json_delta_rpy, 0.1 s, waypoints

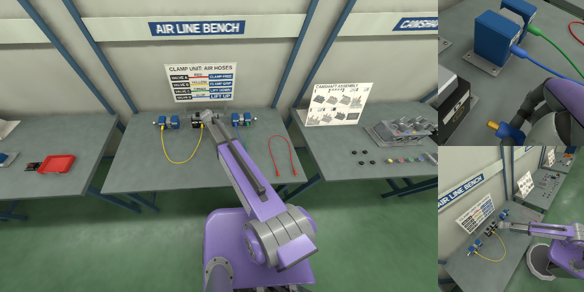R 713 154 57, 27 26 -93, 7 -96 -26, 0, tips 18 35 106, 19 58 103, 7 32 70, -8 28 64, -17 31 57. Base. Camera 28 169 855, 57 -3 -82, -5 -100 0

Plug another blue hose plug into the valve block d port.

{"arm": {"position": {"x": 19.8, "y": 8.4, "z": -16.3}, "rotation": {"roll": 0.4, "pitch": 0.5, "yaw": -4.0}, "thumb": {"thumb_x": 3.0, "thumb_y": 28.0, "thumb_z": -27.8}, "index": {"index_x": 6.5, "index_y": -24.5, "index_z": -20.5}, "middle": {"middle_x": 0.0, "middle_y": 0.9, "middle_z": 0.1}, "ring": {"ring_x": -0.4, "ring_y": 0.1, "ring_z": -1.7}, "little": {"little_x": 0.8, "little_y": 0.1, "little_z": 0.8}}, "base": {"forward": 0.3, "left": 0.4, "turn_left": 0.0}}
